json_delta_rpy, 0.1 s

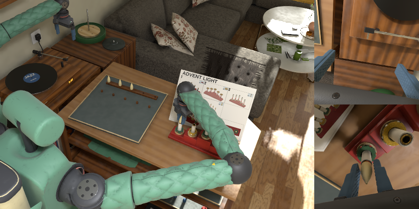R 746 -301 126, -1 0 -100, -47 -88 1, 26. L 860 545 290, 0 0 -100, 0 100 0, 110. Camera -398 -708 1361, 66 32 -69, 49 -87 6

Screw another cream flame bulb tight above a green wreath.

{"right": {"position": {"x": 0.0, "y": 0.5, "z": 0.5}, "rotation": {"roll": 0.2, "pitch": 0.0, "yaw": 11.4}}}
